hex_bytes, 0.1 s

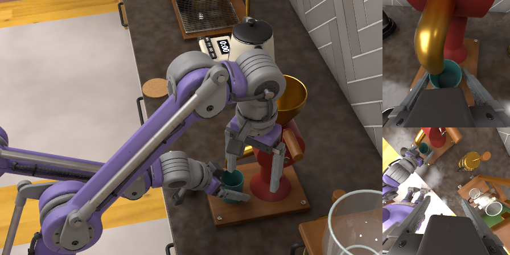R 84 822 689, 0 100 0, 83 0 -56, 80. L 70 1150 930, 61 71 37, 51 0 -86, 80. Camera 1204, -3 71 71, 100 4 0

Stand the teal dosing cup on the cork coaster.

800800800800800800000800800800800800800800
